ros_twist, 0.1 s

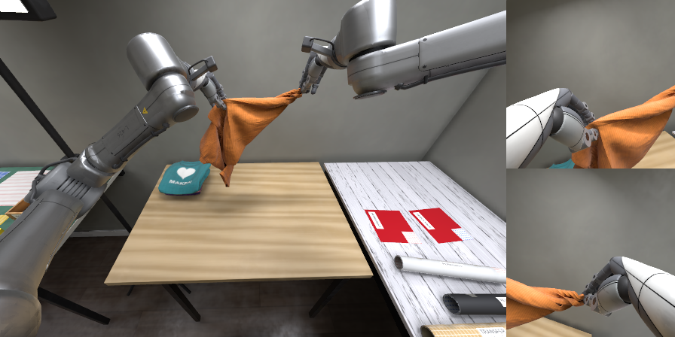R 692 -170 508, 37 16 -91, 93 -14 35, 0, tips 19 51 132, 26 59 137, 7 54 134, -11 52 131. L 682 73 467, 31 -40 -86, -95 -9 -30, 0, tips 18 -46 132, 24 -63 135, 6 -62 135, -12 -58 131. Base. Camera 141 -3 676, 76 -2 -65, -3 -100 0

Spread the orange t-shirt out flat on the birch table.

right_twist: {linear: {x: 0.002, y: 0.022, z: 0.011}, angular: {x: -0.02, y: 0.04, z: -0.31}}
right_gripper: {position: 0.000}
right_thumb: {thumb_x: 0.000, thumb_y: 0.000, thumb_z: 0.000}
right_index: {index_x: 0.000, index_y: 0.000, index_z: 0.000}
right_middle: {middle_x: 0.000, middle_y: 0.000, middle_z: 0.000}
right_ring: {ring_x: 0.000, ring_y: 0.000, ring_z: 0.000}
left_twist: {linear: {x: -0.017, y: -0.013, z: -0.070}, angular: {x: -0.27, y: 0.09, z: 0.12}}
left_gripper: {position: 0.000}
left_thumb: {thumb_x: 0.000, thumb_y: 0.000, thumb_z: 0.000}
left_index: {index_x: 0.000, index_y: 0.000, index_z: 0.000}
left_middle: {middle_x: 0.000, middle_y: 0.000, middle_z: 0.000}
left_ring: {ring_x: 0.000, ring_y: 0.000, ring_z: 0.000}
cmd_vel: {linear: {x: 0.000, y: 0.000}, angular: {z: 0.00}}
